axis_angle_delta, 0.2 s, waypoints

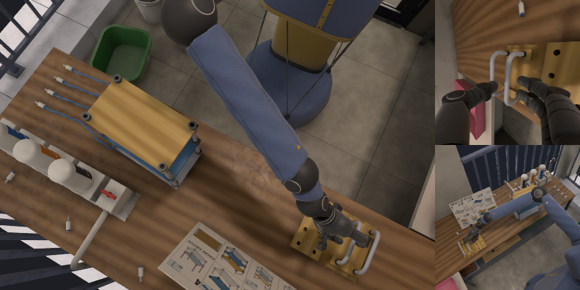R 795 421 108, 1 68 -73, -1 -73 -68, 36, tips 0 -30 176, 15 28 178, -15 29 178. Base. Camera 984 83 1112, -25 -14 -96, -47 88 0

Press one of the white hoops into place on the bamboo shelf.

position: -0.1 1.3 -1.1; rotation: 0.51 -0.85 0.09 0.3; gripper: 2.8; thumb: 0.0 0.4 0.0; index: 0.0 -0.5 0.0; middle: 0.0 -0.5 0.0
base: 0.0 0.0 0.0
